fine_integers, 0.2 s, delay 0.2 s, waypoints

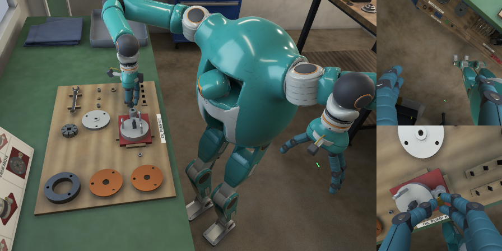R 346 -228 106, 0 0 -100, -77 -64 -1, 1, tips 0 -11 145, 12 10 147, -12 6 146. L 233 399 265, 1 0 -100, 0 -100 0, 126, tips 0 75 145, 12 -74 147, -12 -74 147. Base. Camera 787 511 822, -51 -50 -69, -75 66 7
34579,-22779,10554,-28418,13261,-17,139,0,-1054,14519,1152,989,14695,-1151,601,14589,23289,39872,26493,-31387,2,-167,12610,0,7514,14545,1151,-7405,14655,-1152,-7405,14655,0,0,0

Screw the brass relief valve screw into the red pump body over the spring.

34556,-22736,8973,-28443,13388,-18,0,0,-373,14237,1151,336,14465,-1151,270,14470,23269,39944,26444,-31414,-9,-5,12610,0,7515,14544,1151,-7405,14655,-1152,-7405,14655,1,-17,-2
